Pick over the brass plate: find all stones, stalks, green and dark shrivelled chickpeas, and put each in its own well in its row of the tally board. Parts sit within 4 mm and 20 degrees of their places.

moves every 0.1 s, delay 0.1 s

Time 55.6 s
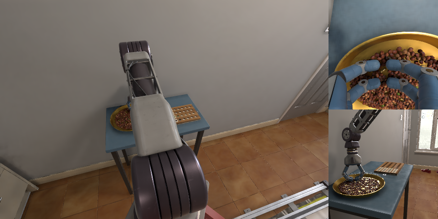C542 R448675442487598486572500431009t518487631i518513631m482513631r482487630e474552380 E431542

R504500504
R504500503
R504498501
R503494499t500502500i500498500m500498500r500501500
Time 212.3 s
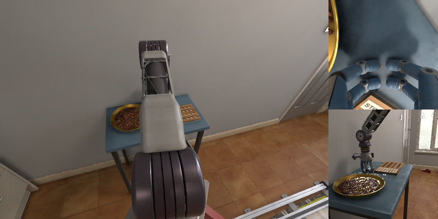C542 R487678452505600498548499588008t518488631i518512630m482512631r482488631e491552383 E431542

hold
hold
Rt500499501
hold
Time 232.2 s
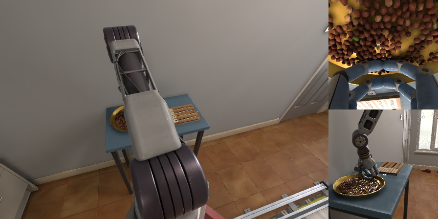C542 R468675428531595504489499599000t518493630i518507630m482506631r482494631e467539374 E431542

R500491500499500507500
R500489499499500507500
R501490500499500507500
R501493500499500505500
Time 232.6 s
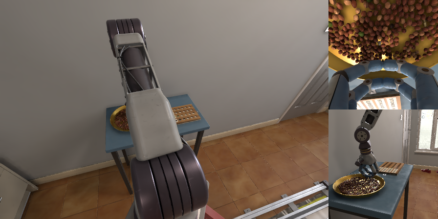C542 R468671428522598503489500599000t518493630i518507630m482506631r482494631e470534373 E431542

hold
hold
hold
R507497501500499500500
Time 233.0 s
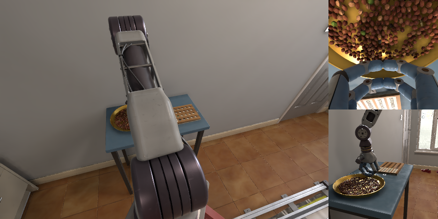C542 R468670428519598502489500599000t518493630i518507630m482506631r482494631e472532373 E431542

R515494502
R526493504500498500500
R534494505500497500500
R542494506500496500500
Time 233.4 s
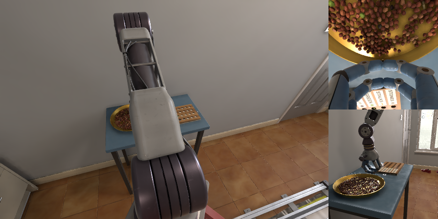C542 R477667429519598503486500599000t518493630i518507630m482506631r482494631e477530373 E431542

R547496506500496500500
R549498507500496499500
R548500507501497499500
R548501507501497500500
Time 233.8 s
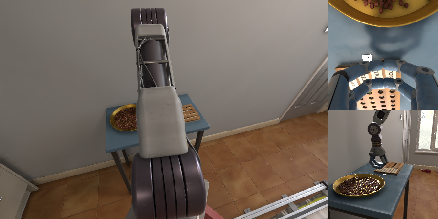C542 R494666432519598504481500598000t518493630i518507630m482506631r482494631e489527375 E431542

R548503506500496500500
R547506506500496499500
R543508506500497499500
R535510505500497500500
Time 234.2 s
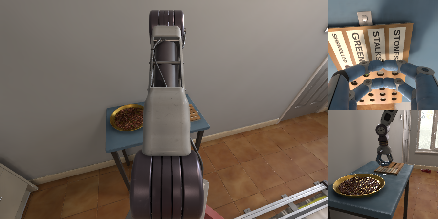C542 R518668435519598505475499597000t518493630i518507630m482506631r482494631e502529376 E431542

R525512504
R515510502500499499500
R507507501
hold
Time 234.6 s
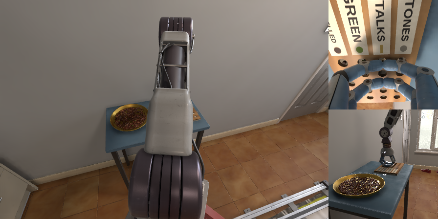C542 R527672436518598505473500596000t518493630i518507630m482506631r482494631e510533378 E431542

hold
hold
Rt500502499i500497499m500496498r500504498
Rt500501500i500499500m500499500r500501500
Rt500499500i500501500m500501500r500499500
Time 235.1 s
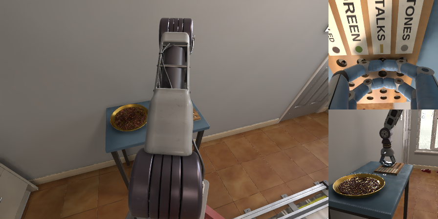C542 R527673436519598506473500596000t518493630i518507630m482506631r482494631e510534378 E431542

hold
Rt500498500i500502500m500501499r500499499
Rt500498500i500502500m500503499r500497499
hold
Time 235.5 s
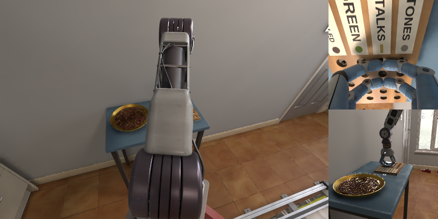C542 R527673436519598506473500596000t518492630i518508630m482507631r482493632e510534378 E431542

hold
hold
hold
R495496500500499501500t500504500i500497500m500496500r500504500
